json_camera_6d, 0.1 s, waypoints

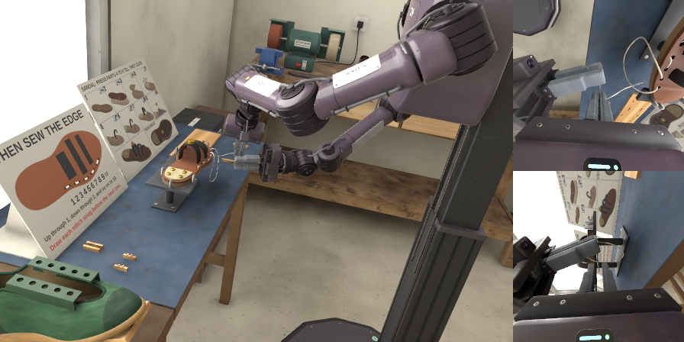R -53 -25 1290, -97 0 -24, -13 84 52, 12. L -55 -57 1326, -20 66 72, -97 -25 -4, 1. Base. Camera 646, 14 -89 -44
{"right": {"position": [-0.053, -0.025, 1.290], "rotation": [-0.202, -0.537, 0.819, -0.130, 0.844, 0.521], "gripper": 0.012}, "left": {"position": [-0.055, -0.057, 1.326], "rotation": [-0.154, 0.706, -0.692, -0.967, -0.252, -0.042], "gripper": 0.001}, "base": [0.000, 0.000, 0.000]}

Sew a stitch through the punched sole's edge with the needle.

{"right": {"position": [-0.039, -0.025, 1.293], "rotation": [-0.206, -0.538, 0.817, -0.133, 0.843, 0.521], "gripper": 0.012}, "left": {"position": [-0.055, -0.058, 1.325], "rotation": [-0.167, 0.701, -0.693, -0.964, -0.262, -0.033], "gripper": 0.000}, "base": [0.000, 0.000, 0.000]}
